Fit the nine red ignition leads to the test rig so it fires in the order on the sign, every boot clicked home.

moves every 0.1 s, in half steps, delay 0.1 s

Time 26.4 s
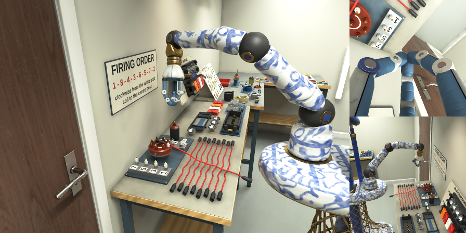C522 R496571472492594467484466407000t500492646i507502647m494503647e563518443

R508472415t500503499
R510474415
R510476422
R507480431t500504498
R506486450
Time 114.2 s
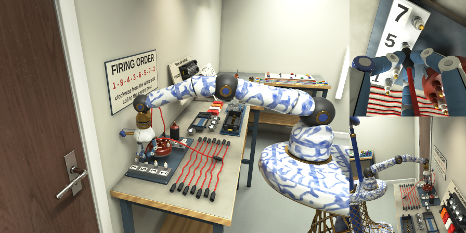C522 R463632474495599511542492590010t500488645i511506645m488508645e544554454

Rt500517491i480489486m521487487
Rt500512494i485492491m515490492
Rt500513493m516490491
Rt500510495i488494493m513491493
Rt500501498i497499497m504497497
Rt500493500i506504500m495502500
Rt500491501i508505501m493503501
Rt500491501i509506501m492503501
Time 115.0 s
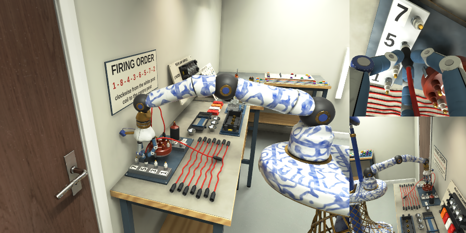C522 R463631474495599510542493590014t500485646i513507645m486509646e544553454

Rt500495500i505504501
Rt500499500i502501500m498501500
hold
Rm501500500
hold
R501494498
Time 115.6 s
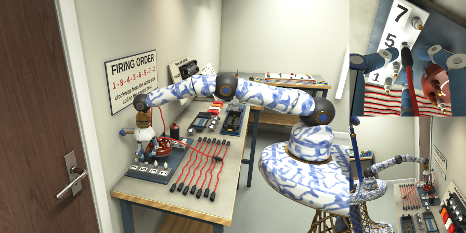C522 R463631474495599510542493590030t500477647i520511646m480511646e544553454

R501484496
R500464494
R500444494
R498420493501500502500
R498402493501500504500
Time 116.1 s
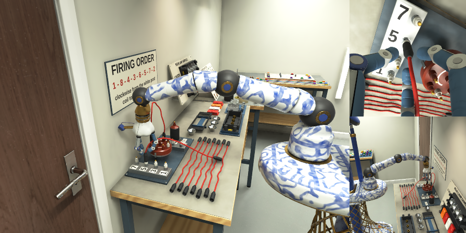C522 R463622473494599511542493590030t500477647i520511646m480511646e545550453

R496400486502500507500
R490408476502500507500
R488428461504496507500
R488450453504492507500
R503474461506482502500e513472485
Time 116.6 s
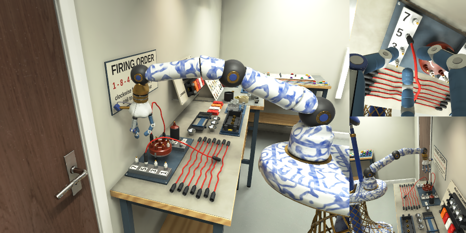C522 R460600466488598513541493591030t500477647i520511646m480511647e548541450

R521498479504470493500
R541514501502458484500
R558524516502452478500
R568528525499448473500
R569530528498448470500
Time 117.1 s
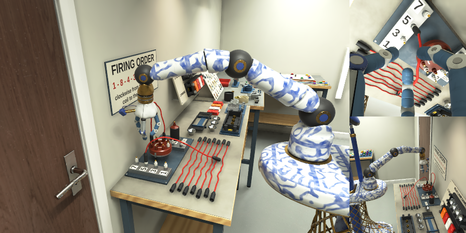C522 R470602464494599513508487599030t500477647i520511646m480511647e553532449

R569530528496448472500
R568530525494448471500
R567528527494446471500
R567530527491446473500
R569530528487448471500
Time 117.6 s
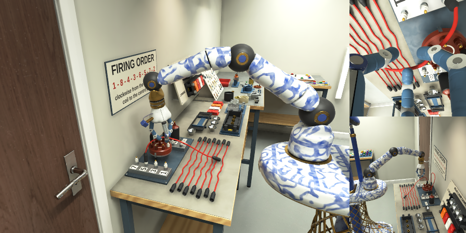C522 R488610472514598512459495591030t500477647i520511646m480511647e556528455

R569528528485450473500
R567528527485450473500
R567530527483450472500
R567530527479450473500
R567530527477450473500
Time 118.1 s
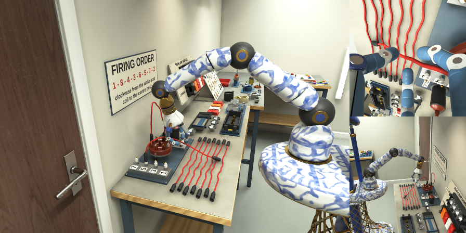C522 R506618479533594509425520563030t500477647i520511646m480511647e558527462

R569530528477452473500
R568532525476452474500
R568532525472454473500
R566532525470454473500
R558534523472458475500
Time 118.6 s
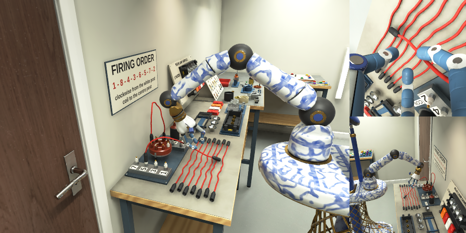C522 R524626486551586507415549519030t500477647i520511646m480511647e560529470

R549538518476466481500
R536536512482476484500
R523530507488484490500
R510516503495492496500
hold
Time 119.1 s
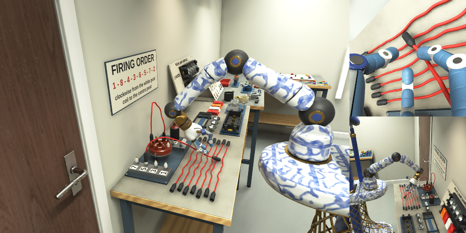C522 R534634489561579507422562489030t500477647i520511646m480511647e558535476

R500500500500500500500
hold
R500500500
R506508500502498501500
R516520501501496502500
R527536499501494504500
R535548500502494507500e507496510
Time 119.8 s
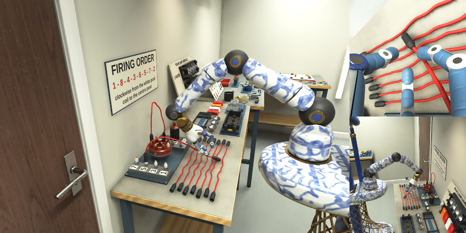C522 R535637489561579508422561488030t500477647i520511646m480511647e558535476

R534546499502494507500
R527536501
R516524501
R512516501
hold
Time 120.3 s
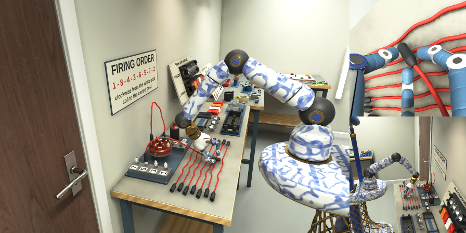C522 R542647490557581512420558485030t500477647i520511646m480511647e559535478

hold
R500500500
hold
R500500500t500501500i499500500m501499500
R498500499t500505500i496498500m504498500
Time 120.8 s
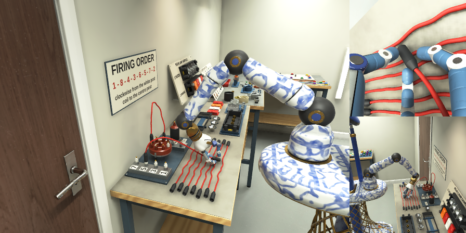C522 R543648490557581512420558485030t500477647i520511646m480511647e559536478

R497502497
Rt500505500i496498500m505498500
Rt500505500i496498500m505497500
Rt500505500i496498500
Rt500501500i496498500m505497500
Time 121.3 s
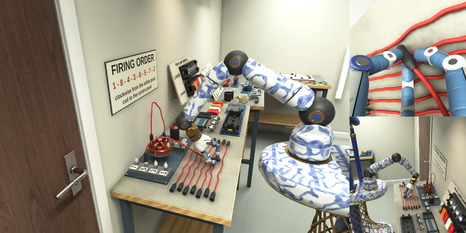C522 R543648489557581512420558485018t500484647i515509647m486509647e559536478

Rt500503499i498499499m503498499
Rt500515492i483490490m518490489
Rt500526484i471483477m529483476
Rt500531479i465480469m535480468
Rt500529480i466481470
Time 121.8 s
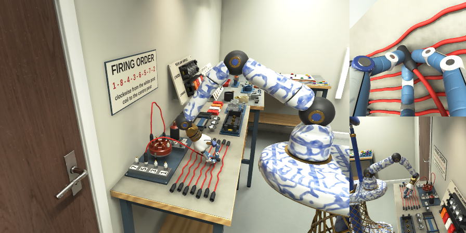C522 R543648489557581512420558486011t500487646i513507645m488507646e559536478

Rt500528481i466482471m534481470
hold
Rt500527482
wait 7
R500494500
R500482500
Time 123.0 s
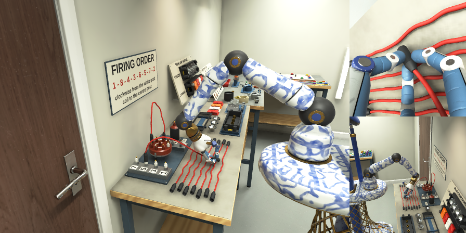C522 R543648489557581512420558486011t500488645i513507645m488507646e559536478

R495462503498498506500
R488442505497498510500
R473424509495498517500
R457412511492498523500
R444408513490496526500
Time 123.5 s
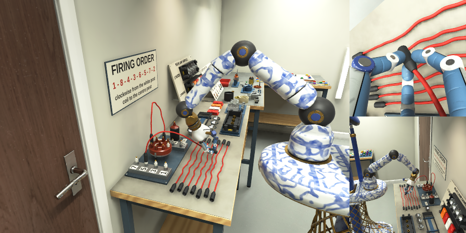C522 R539635490549587510415550483011t500488645i513507645m488507646e565527477

R435406517490496528500
R430408520490496528500
R430408520492494529500
R430410520492494529500
R430412520491496531500
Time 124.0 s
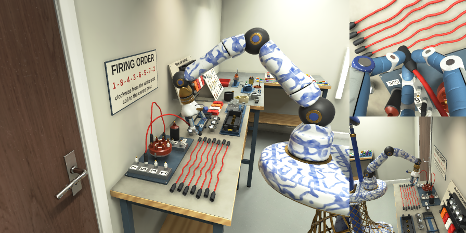C522 R521611495526597505407526475011t500488645i513507645m488507646e575516477

R423424522491496531500
R418440525493496531500
R409464528493494531500
R403482533493494531500i465483471m534481469
R398500537493496531500
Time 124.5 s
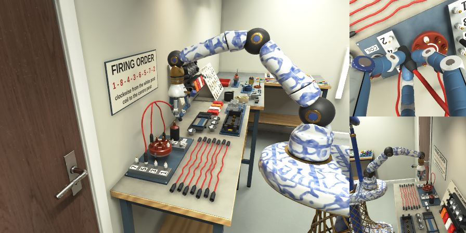C522 R499595500499600498405498470011t500488645i513507645m488507646e577516479

R398512536493496531500
R411532529494496527500
R427552521496498522500
R451570511498498514500e481550522
R472578503500500508500t500527481i467481471
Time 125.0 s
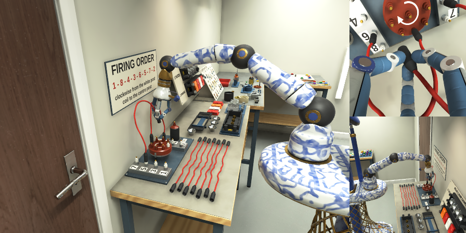C522 R476601508478597492408476467011t500488645i513507645m488507646e567531486

R486568498501500504500
R493548496
R499524498
hold
hold
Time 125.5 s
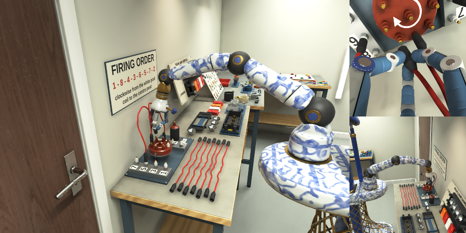C522 R473614507475597492409474467010t500488645i513507645m489507645e564538489

R500500500
R500502500499500502500
R501512498497500503500
R503520497496500505500
R502524499496500505500
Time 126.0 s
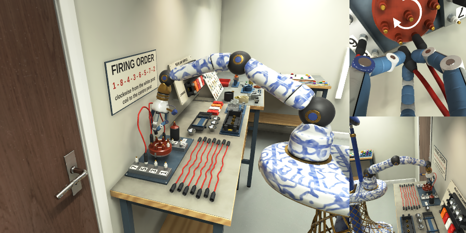C522 R473616507474596491410472467010t500488645i513507645m489507645e565538489

R502524499499500502500
R504520499502500492500
R504516501507498483500
R502514501509498476500
R501512502510500474500
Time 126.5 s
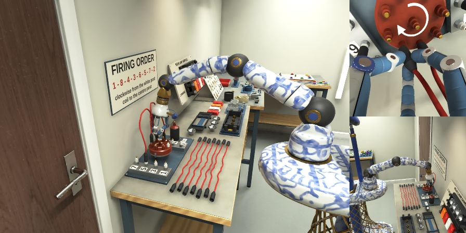C522 R474620507479598493409478466010t500488645i513506645m489507645e563540489

R503512503507500481500m532480471
hold
R506508502501500496500
Rt500525483i464484472
hold
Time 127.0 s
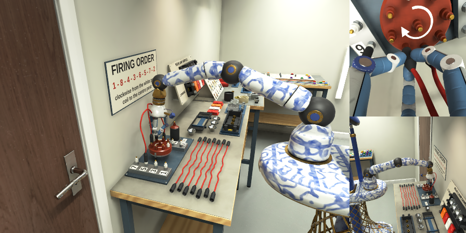C522 R474621507488599496407488465009t500489644i514505645m490508644e557546485

R503510503
R503518503
R503528503i464485471m531478472
R503536503
R503540505t500525483i465483472m531479472
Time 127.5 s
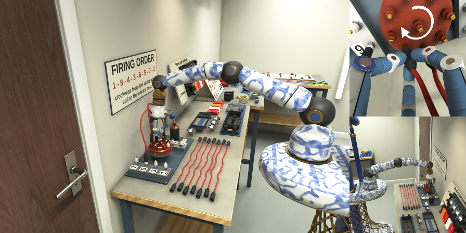C522 R474622507488599496407487466009t500490644i514505645m490508644e557547485

R503540505
hold
hold
R502512501t500521487i469486479m527481478
R499496502t500518490i472488483m524483482
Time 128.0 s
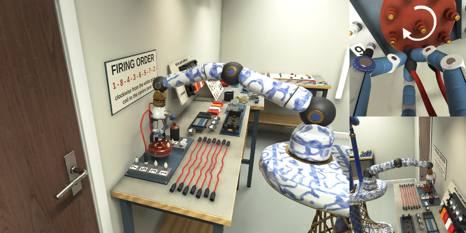C522 R474623508488599496407487466009t500490644i514505644m490509644e557548485

R499494502t500516491i475489485m522484484
Rt500515491i476490486m520486486
R501496502t500515492i477491487m519487487
Rt500514492i478492488m518488488
Rt500511495i484494492m514491492
Rt500504498i494498497m505497497
Rt500499500i500500499m500500499
Ri501500500m499500500
Rt500498500i501500500m499500500
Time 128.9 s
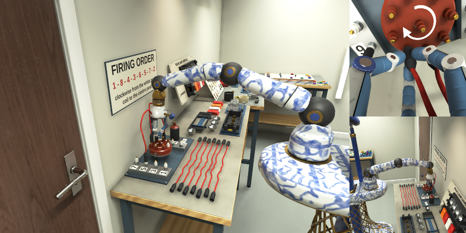C522 R474623508490599496407489466014t500488646i517506646m489509645e557548485

Rt500498500i501501500m498501500
Rt500493500i503503500m495502500
Rt500493501i503505500m494502501
Rt500493501i503506500m494501501
Ri501503501
Ri499501500
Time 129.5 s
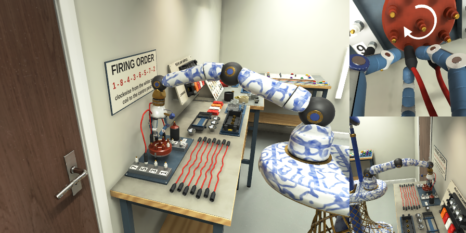C522 R474622508490599497407489466026t500480646i521510646m483511646e557548485

Rt500499500m498500500
R500498500t500499500i499500500
R502490501
R504478501
R506456502
R508436502
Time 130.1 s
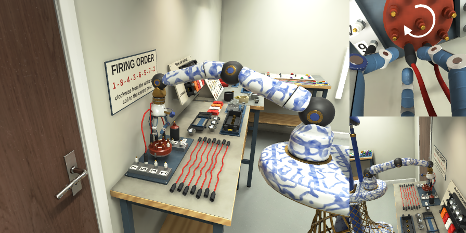C522 R475619508490599497407489466030t500477646i520511646m480511646e557547485

R507414504501500502500
R507396504
R519386507501500504500
R533408509
R551438512496506499500
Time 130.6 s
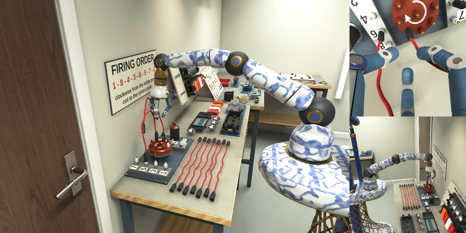C522 R478596509488599498407488466030t500477646i520511646m480511646e561538483

R565460506493512496500
R567490490487524494500
R562512472481536495500
R555528453476546495500
R549534443474552495500e548460501
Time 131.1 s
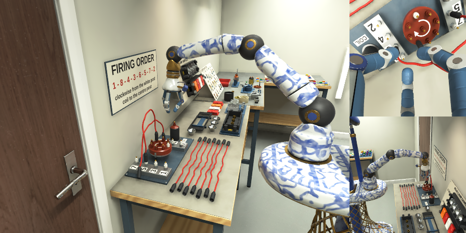C522 R494592507489599490402488487030t500477646i520511646m480511646e574522485

R547538436473554492500
R545540436471554492500
R547542436472554490500
R547540438470554487500
R547540438471552485500
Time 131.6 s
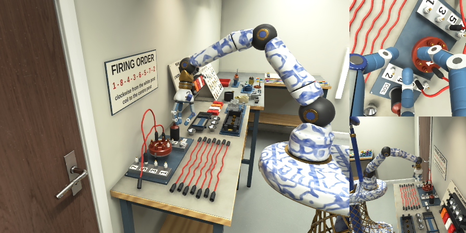C522 R506602490486595473407496536030t500477646i520511646m480511646e585513483

R547540438471552484500
R545540438470550481500
R545540438470548481500
R547540438469548479500
R547540438469548477500
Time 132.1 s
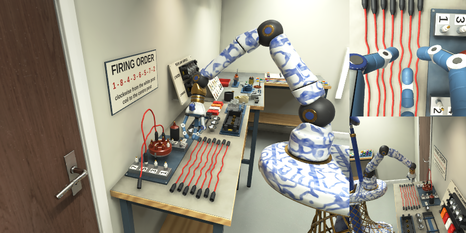C522 R518613473483588456434523571030t500477646i520511646m480511646e589510482

R547540436470546475500
R547542438468544474500
R547540438468544472500
R545542438469542470500
R545542438469540470500
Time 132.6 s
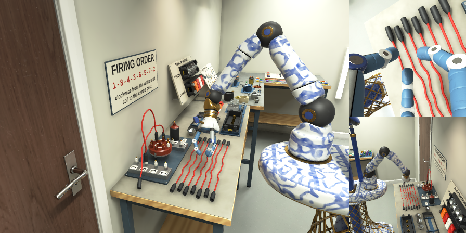C522 R530624456480577440476555580030t500477646i520511646m480511646e590511485

R542544439468540468500
R536542446471536471500
R528542454474528474500
R516536467482520482500
R505528481491512489500
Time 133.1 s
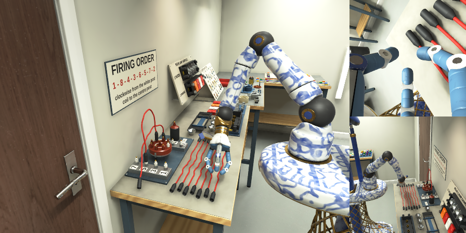C522 R538635442477566428515575564030t500477646i520511646m480511646e587520494

R501516490
hold
R500500500500500500500
hold
R498498501
R487494501502498501500
R472490503506496502500
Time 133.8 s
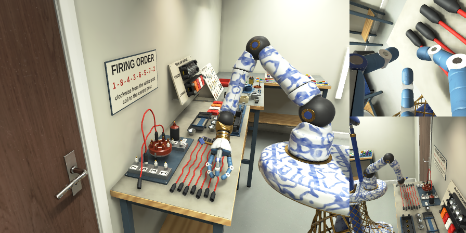C522 R539638440477564427520576561030t500477646i520511646m480511646e585524497

R447484504510494503500
R424478503513492504500
R403474506517490505500
R394474507519488507500
R388478512521486508500
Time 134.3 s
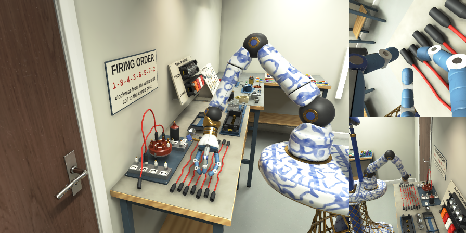C522 R523633441480571432514571569030t500477646i520511646m480511646e578521487

R387482516521486506500
R388486522520486504500
R388492528519486505500
R389494533519486505500
R391496533519486505500
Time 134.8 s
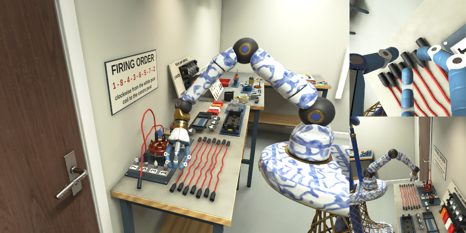C522 R494629446485581443501558582030t500477646i520511646m480511646e565526475

R391500533519486505500
R393504532520486504500
R410512524518488503500
R429520515515490504500
R456526508510492503500
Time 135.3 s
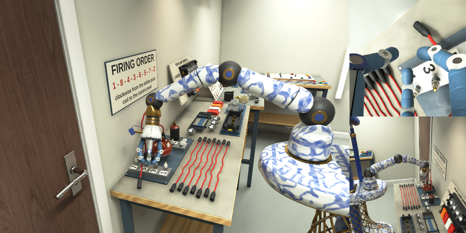C522 R467628455489589455489544589030t500477646i520511646m480511646e549547467

R479526502506496502500
R494516500
R498506499
hold
hold
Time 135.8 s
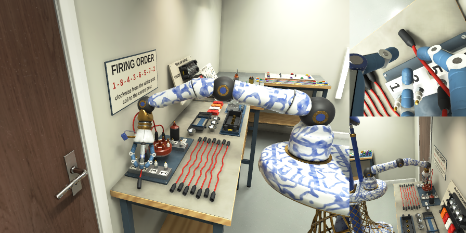C522 R461633455490591460485539591030t500477646i520511646m480511646e545558465

hold
R497512495
R496528486502498501500
R494546477
R493554473502500501500
R494550477
